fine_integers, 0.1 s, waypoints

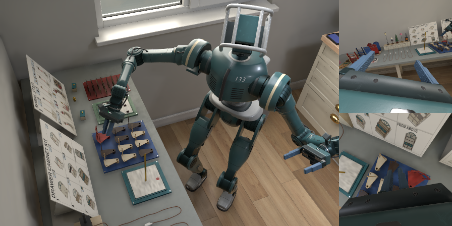R 560 -379 125, 58 5 -81, 8 -100 0, 15. L 319 435 287, 86 -51 -7, -49 -77 -41, 110. Base. Camera 1294 454 1411, -58 -38 -73, -58 82 4
56011,-37937,12546,-29661,-1261,-9492,1495,31916,43497,28699,19870,-10427,20893,11000,0,0,0

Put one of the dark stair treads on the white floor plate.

57116,-37768,11046,-29631,-1376,-9484,1495,31926,43495,28695,19871,-10426,20892,11000,1,-16,-8
